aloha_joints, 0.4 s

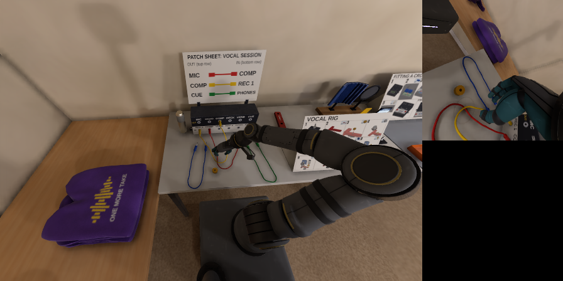R joints 88 39 89 134 -2 33 -96, 378 68 122, 24 0 -97, 2 100 1, 28, tips 13 20 104, 17 61 105, 3 60 105. Torso joints 575. Base. Head -5 52. Camera 14 152 700, 61 -5 -79, -9 -100 0
[1.536, 0.678, 1.549, 2.339, -0.027, 0.572, -1.674, 0.35, 0.013, 0.020, 0.104, 0.017, 0.061, 0.105, 0.003, 0.060, 0.105, 0.575, 0.000, 0.000, 0.000, -0.085, 0.909]

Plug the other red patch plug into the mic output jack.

[1.425, 0.813, 1.322, 2.082, -0.064, 0.563, -1.749, 0.35, 0.012, 0.019, 0.104, 0.017, 0.058, 0.105, 0.003, 0.059, 0.105, 0.575, 0.000, 0.000, 0.000, -0.085, 0.909]
